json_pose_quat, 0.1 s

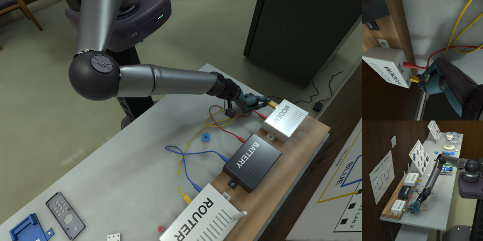R 575 161 62, 72 69 -1, -1 0 -100, 0, tips 14 39 124, 16 53 126, 6 45 63, -10 43 56, -22 42 51. Base. Camera 621 -338 621, -38 37 -85, 78 63 -7
{"arm": {"position": [0.575, 0.161, 0.062], "rotation": [0.650, -0.651, 0.281, -0.273], "gripper": 0.000, "thumb": [0.014, 0.039, 0.124], "index": [0.016, 0.053, 0.126], "middle": [0.006, 0.045, 0.063], "ring": [-0.010, 0.043, 0.056], "little": [-0.022, 0.042, 0.051]}, "base": [0.000, 0.000, 0.000]}

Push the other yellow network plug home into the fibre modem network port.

{"arm": {"position": [0.587, 0.155, 0.063], "rotation": [0.649, -0.649, 0.281, -0.280], "thumb": [0.017, 0.051, 0.119], "index": [0.020, 0.039, 0.119], "middle": [0.006, 0.045, 0.062], "ring": [-0.011, 0.043, 0.056], "little": [-0.021, 0.041, 0.052]}}
